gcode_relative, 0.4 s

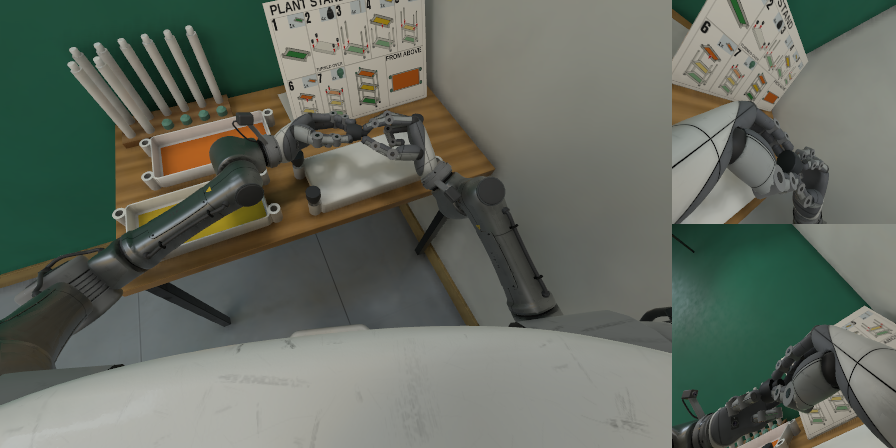R 544 -117 172, 25 97 -1, 79 -20 57, 5, tips 17 38 134, 27 60 136, 6 59 135, -12 46 60. L 556 -73 171, -24 -97 7, -93 25 26, 30, tips 14 -24 134, 25 -70 136, 7 -70 136, -11 -44 71. Base. Head -6 61. Camera 118 -7 589, 48 -5 -88, -10 -100 0

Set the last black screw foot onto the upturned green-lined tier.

T1 G91 G1 X0.0 Y0.0 Z0.0 A0.1 B0.6 C0.0 S0.0
T1 M100 (thumb) 0.9 -20.3 7.1
T1 M100 (index) 3.7 14.9 5.9
T1 M100 (middle) 0.3 7.1 2.3
T2 G91 G1 X-1.0 Y-0.8 Z0.0 A0.0 B0.0 C0.0 S12.1
T2 M100 (thumb) 1.1 -12.4 -2.4
T2 M100 (index) -0.7 6.1 -1.5
T2 M100 (middle) -1.0 6.6 -2.0
T2 M100 (ring) 0.0 0.1 -4.1
